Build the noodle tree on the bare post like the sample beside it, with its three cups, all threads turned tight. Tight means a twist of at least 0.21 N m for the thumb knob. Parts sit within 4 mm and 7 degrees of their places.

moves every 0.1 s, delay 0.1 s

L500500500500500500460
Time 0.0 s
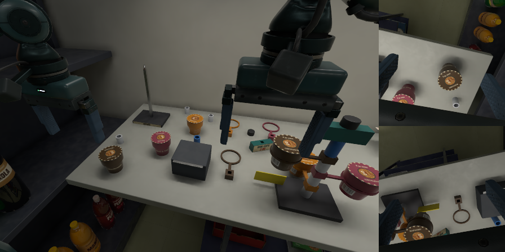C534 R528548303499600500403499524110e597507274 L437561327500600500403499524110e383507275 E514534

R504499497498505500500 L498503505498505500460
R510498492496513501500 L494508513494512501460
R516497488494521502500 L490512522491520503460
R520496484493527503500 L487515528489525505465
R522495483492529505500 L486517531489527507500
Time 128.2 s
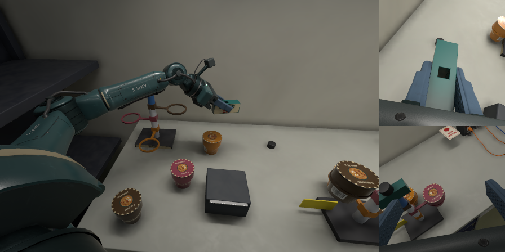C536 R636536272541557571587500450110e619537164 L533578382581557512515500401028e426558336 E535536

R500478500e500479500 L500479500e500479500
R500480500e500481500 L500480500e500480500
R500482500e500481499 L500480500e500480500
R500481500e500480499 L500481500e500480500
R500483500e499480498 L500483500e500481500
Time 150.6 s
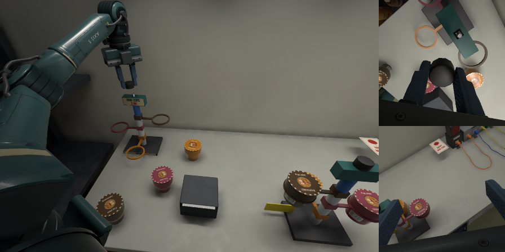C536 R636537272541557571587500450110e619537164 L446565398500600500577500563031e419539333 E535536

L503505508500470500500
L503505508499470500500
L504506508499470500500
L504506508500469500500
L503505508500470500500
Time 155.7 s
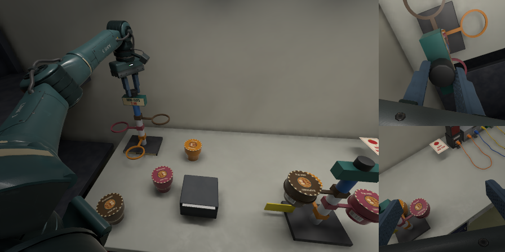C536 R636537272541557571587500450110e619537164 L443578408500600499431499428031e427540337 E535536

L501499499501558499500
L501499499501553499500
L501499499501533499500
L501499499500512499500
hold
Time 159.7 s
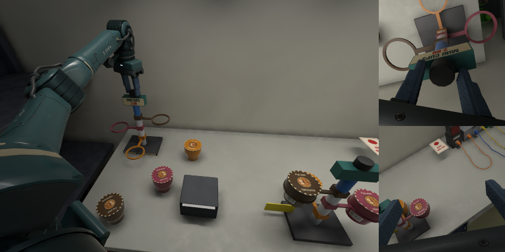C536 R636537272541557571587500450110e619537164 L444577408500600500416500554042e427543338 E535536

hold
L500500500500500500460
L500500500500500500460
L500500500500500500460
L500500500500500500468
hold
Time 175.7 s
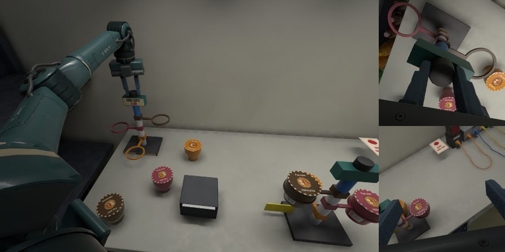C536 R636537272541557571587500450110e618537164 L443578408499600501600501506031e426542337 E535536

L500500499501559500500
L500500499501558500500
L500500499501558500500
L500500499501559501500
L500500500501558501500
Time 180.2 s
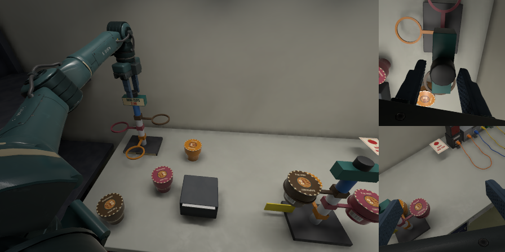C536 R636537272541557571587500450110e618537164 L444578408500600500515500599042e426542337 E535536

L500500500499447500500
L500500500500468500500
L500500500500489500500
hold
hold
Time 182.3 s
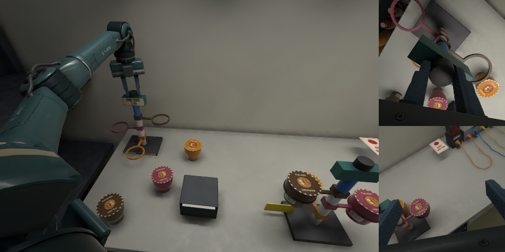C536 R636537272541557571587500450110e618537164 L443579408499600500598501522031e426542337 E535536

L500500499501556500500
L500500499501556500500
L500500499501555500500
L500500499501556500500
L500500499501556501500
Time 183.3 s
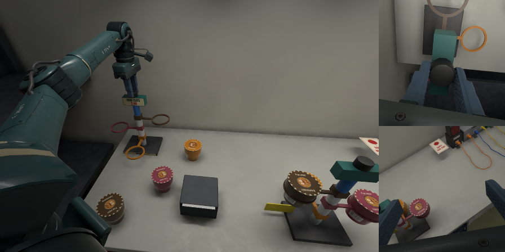C536 R636537272541557571587500450110e618537164 L443579408501600499469500405031e426541337 E535536

L501500499500513500500
hold
hold
L501500499500501500525
hold
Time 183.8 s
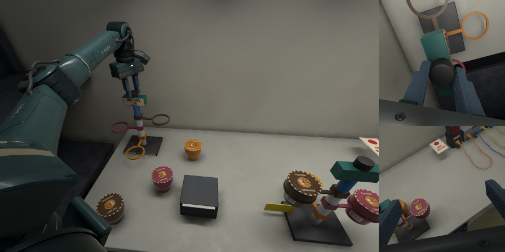C536 R636537272541557571587500450110e619537164 L443579408500600500443500418031e426541337 E535536

L500500500
hold
hold
L500499500
hold
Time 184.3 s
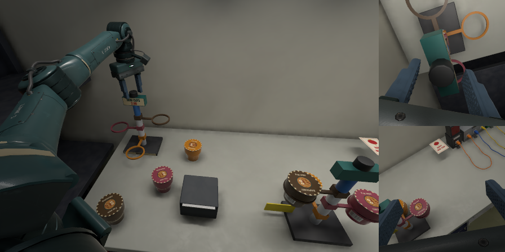C536 R636537272541557571587500450110e619537164 L444579408500600500442500418056e426541337 E535536

hold
L500498500
L500487498500500499500
L501475493498502498500
L505475475494507492500
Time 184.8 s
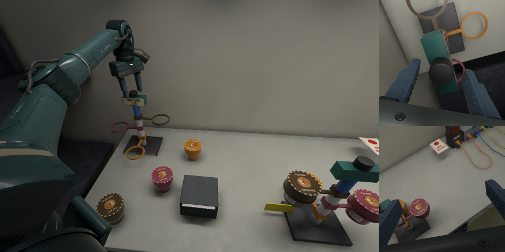C536 R636537272541557571587500450110e619537164 L444576408501600500442500418056e426540337 E535536

L509484457489511486500
L508495447485514484500e468503483
L509503443483515484500e467501480
L509514444483514485500
L508525448483513486500
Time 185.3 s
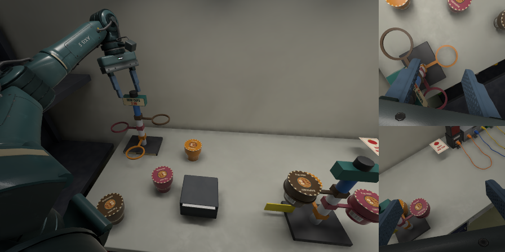C536 R636537272541557571587500450110e619537164 L448570386521595477427500432056e414540330 E535536

L507534455484512488500
L506539462486510491500
L504544466488508492500
L504545470489507493500
L503546471489508494500
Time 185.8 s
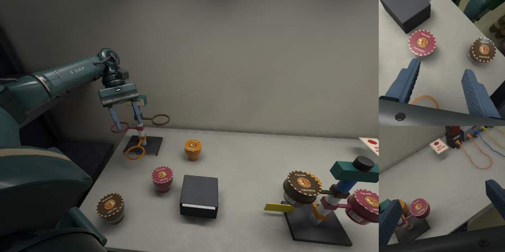C536 R636537272541557571587500450110e618537164 L452588362532579448414500449056e403545322 E535536

L503546472489508495500
L504546472490507495500
L504544473490506495500
L502538477491506496500
L501530482493505498500
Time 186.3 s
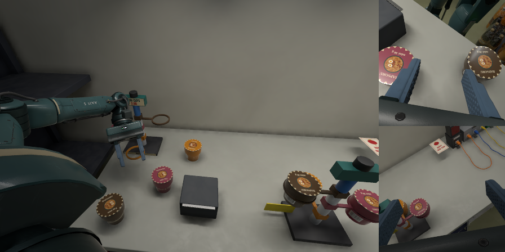C536 R636537272541557571587500450110e618537164 L453614346530563429408500461056e405552323 E535536

L501517490496503499500
hold
hold
hold
hold
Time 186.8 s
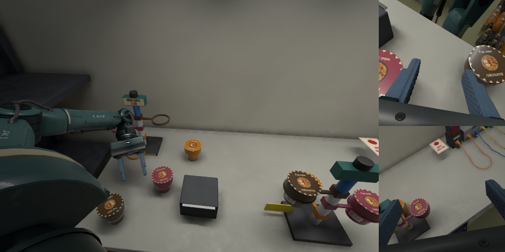C536 R636537272541557571587500450110e618537164 L454622341528557423406500466056e407555325 E535536

hold
hold
L500499500
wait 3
B500498504
B502494518
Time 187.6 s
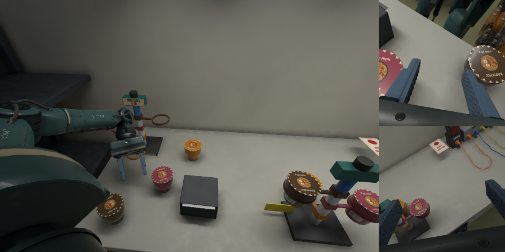C536 R636537272541557571587500450110e618537164 L454622341528557423406500466056e407555325 E535536

B504488536
B506484551
B507481558
B507481557
B506483551
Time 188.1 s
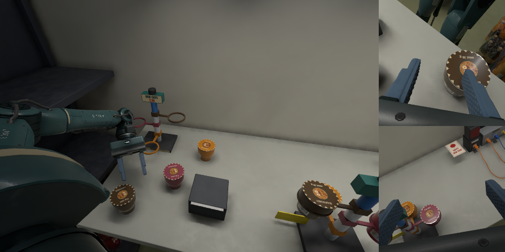C536 R636537272541557571587500450110e618537164 L454622341528557423406500466056e407555325 E535536

B504488537
B502495518
hold
hold
hold
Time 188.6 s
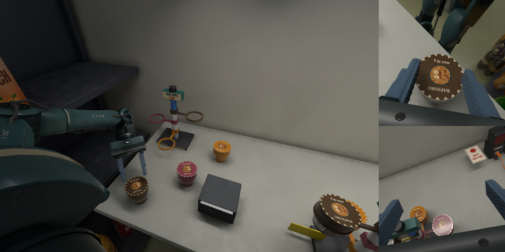C536 R636537272541557571587500450110e618537164 L454622341528557423406500466056e407555325 E535536

hold
hold
hold
L500500500500500500540
L499500500
hold
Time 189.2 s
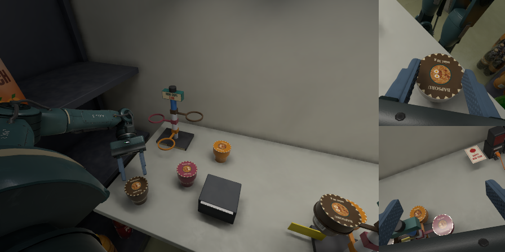C536 R636537272541557571587500450110e619537164 L454622341528557423406500466059e407555325 E535536

hold
hold
hold
hold
hold
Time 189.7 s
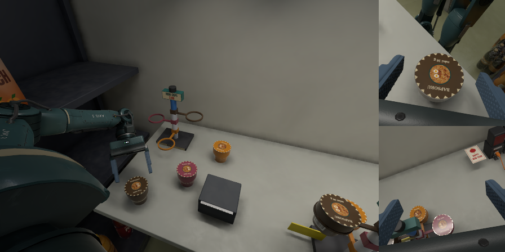C536 R636537272541557571587500450110e618537164 L454622341528557423406500466096e407555325 E535536

L502507496
L503514492
L503518489
L503519489
L502518492
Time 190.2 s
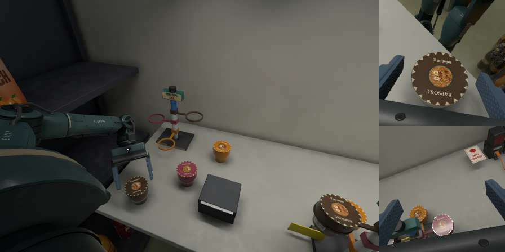C536 R636537272541557571587500450110e618537164 L455628338528557423406500466096e407556324 E535536

L501515496
L500509498
hold
hold
hold
L501499501500500500497
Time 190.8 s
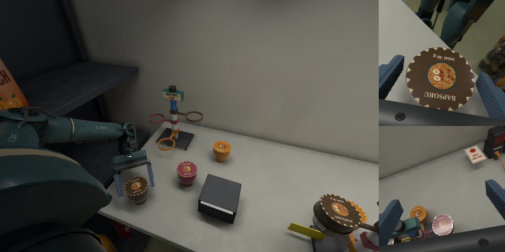C536 R636537272541557571587500450110e619537164 L455633336528557423406500466096e408559325 E535536

L501500500500500500497
L500500500500500500497
hold
L500500500500500500497
L500500500
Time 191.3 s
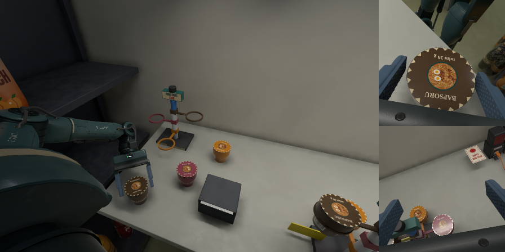C536 R636537272541557571587500450110e618537164 L455633336528557423406500466090e408559325 E535536

L500500500500500500497
hold
L500500500500500500497
hold
L500500500500500500497
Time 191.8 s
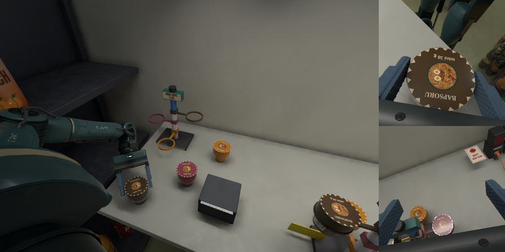C536 R636537272541557571587500450110e619537164 L455633336528557423406500466081e408559325 E535536

hold
L500500500500500500497
hold
L500500500500500500497
hold
L501492500500499500497
L502479501500499500497
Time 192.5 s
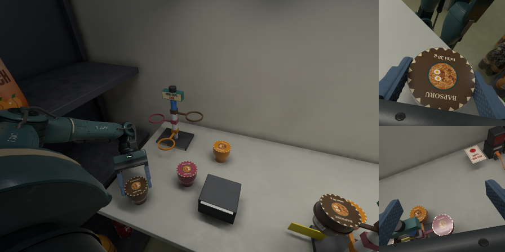C536 R636537272541557571587500450110e619537164 L455633336528557423406500466076e408559325 E535536

L508468504500496500497
L518462508500491500497
L527458511499487500497
L532457514499485500497
L533458515500484500497
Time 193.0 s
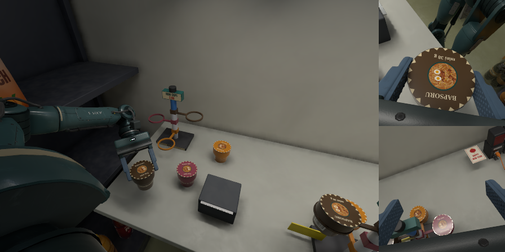C536 R636537272541557571587500450110e619537164 L464614340540557428413500451075e404553322 E535536

L533458515500484499497
L533458515499484499497
L534458515499484500497
L534460517500482500497
L535463521500480500497
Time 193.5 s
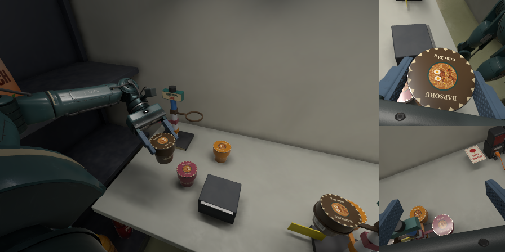C536 R636537272541557571587500450110e619537164 L483590349560558444432500427075e403549322 E535536

L536467526499477500500
L538472531499473499500e504495505
L536480535500471499500e505495505
L534488538500469500500
L531495540499468500500
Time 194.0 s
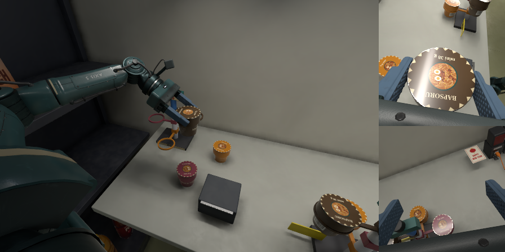C536 R636537272541557571587500450110e619537164 L503575365579557479474500403075e405547324 E535536

L528499541500469500500
L524502539500469501497
L520502537500468501500
L515502533500469500497
L509502529500470500500
